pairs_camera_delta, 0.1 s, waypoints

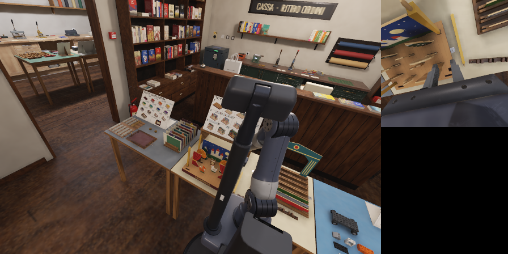R 300 264 1074, -2 69 72, 84 41 -36, 30. Base. Camera 972, 9 -81 -58

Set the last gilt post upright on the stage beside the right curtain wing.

position x=+21 y=+120 z=+25 rotation rx=-15.2 ry=-6.3 rz=+4.2 | base forward=+0 left=+0 turn_left=+0.0
